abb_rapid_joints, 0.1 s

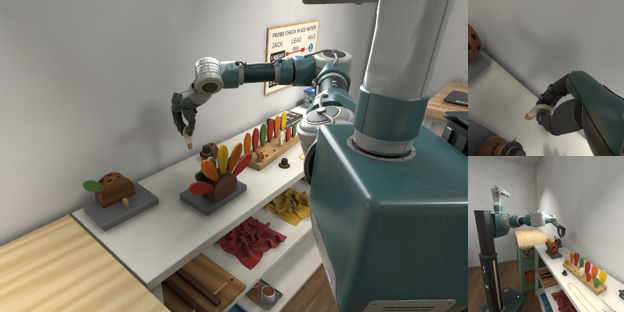R joints 69 110 -69 115 61 -68 51, 367 -563 200, -7 -14 -99, 76 -64 4, 3, tips 15 36 124, 25 55 126, 7 55 125, -10 42 56, -22 42 51. Torso joints 710. Base. Camera 244 363 619, -2 -88 -48, -100 2 0
MoveAbsJ [69.2,109.9,-69.1,115.2,61.0,-68.3,51.4], vmax, fine, tool0;
g_MoveTo 3.4;
Set_thumb [15.2,36.4,123.9];
Set_index [24.5,54.6,125.6];
Set_middle [6.9,54.9,125.4];
Set_ring [-9.7,42.0,56.1];
Set_little [-21.8,41.7,51.2];
Set_torso [709.6];
Set_base [0.0,0.0,0.0];

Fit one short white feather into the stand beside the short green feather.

MoveAbsJ [67.8,97.5,-64.6,112.3,56.0,-78.2,56.1], vmax, fine, tool0;
g_MoveTo 0.0;
Set_thumb [16.8,47.8,120.2];
Set_index [22.5,49.1,123.5];
Set_middle [6.0,49.6,123.0];
Set_ring [-9.8,42.2,55.9];
Set_little [-21.5,41.7,51.1];
Set_base [-0.1,-0.1,0.0];
